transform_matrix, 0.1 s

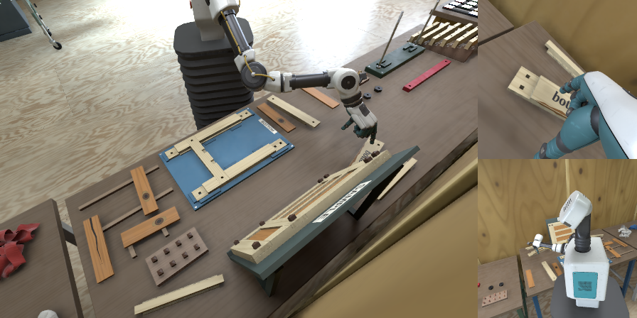R 467 -625 889, 0 0 -100, 63 -78 0, 68, tips 15 -10 124, 15 103 124, 6 43 74, -10 40 66, -21 39 60. Base. Camera -15 -1191 1560, 3 62 -79, 99 -12 -6
matrix: 0.780 0.626 0.002 0.467 0.626 -0.780 0.002 -0.625 0.003 0.000 -1.000 0.889; gripper: 0.068; thumb: 0.015 -0.010 0.124; index: 0.015 0.103 0.124; middle: 0.006 0.043 0.074; ring: -0.010 0.040 0.066; little: -0.021 0.039 0.060
base: 0.000 0.000 0.000

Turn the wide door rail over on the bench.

matrix: 0.740 0.672 0.001 0.475 0.672 -0.740 0.003 -0.626 0.003 -0.001 -1.000 0.873; index: 0.015 0.104 0.125
